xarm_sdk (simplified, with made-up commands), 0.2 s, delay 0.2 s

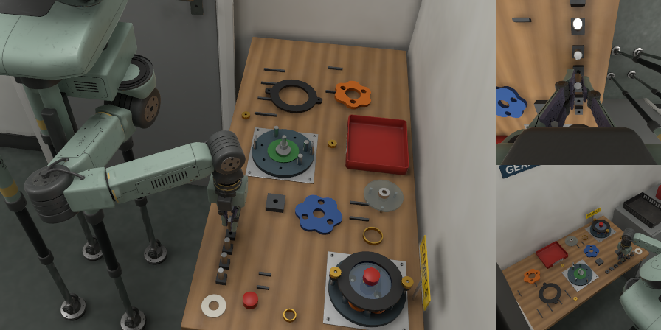R 513 -226 72, 1 0 -100, -100 2 -1, 11. Base. Camera 666 -957 1140, -10 65 -76, 99 15 0
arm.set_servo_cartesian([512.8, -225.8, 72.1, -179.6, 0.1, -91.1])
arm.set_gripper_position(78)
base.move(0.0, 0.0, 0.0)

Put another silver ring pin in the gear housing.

arm.set_servo_cartesian([512.9, -225.8, 78.1, -179.7, 0.1, -91.1])
arm.set_gripper_position(1)
base.move(-0.1, -0.2, 0.0)
